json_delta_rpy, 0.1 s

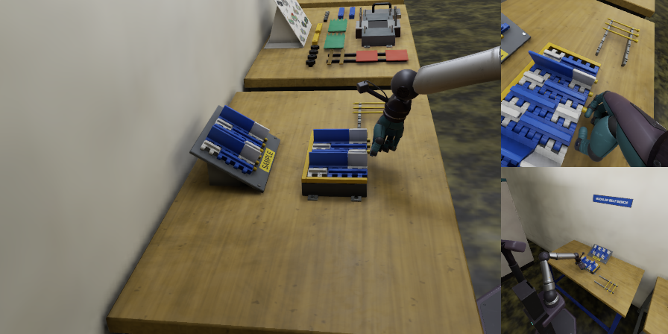R 584 53 43, 33 35 -88, 0 -93 -38, 10, tips 17 29 106, 18 65 107, 6 43 74, -10 41 66, -21 39 60. Base. Camera 595 1514 766, 20 -87 -45, -98 -18 -8

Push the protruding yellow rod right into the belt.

{"arm": {"position": {"x": -2.3, "y": -16.4, "z": 1.6}, "rotation": {"roll": -1.3, "pitch": 0.7, "yaw": -0.3}, "grip": 0.00, "thumb": {"thumb_x": 0.0, "thumb_y": 6.1, "thumb_z": -3.0}, "index": {"index_x": 1.0, "index_y": -6.1, "index_z": -3.9}, "middle": {"middle_x": 0.0, "middle_y": 0.0, "middle_z": -1.0}, "ring": {"ring_x": 0.0, "ring_y": 0.0, "ring_z": -1.0}, "little": {"little_x": 1.0, "little_y": 0.0, "little_z": -1.0}}}
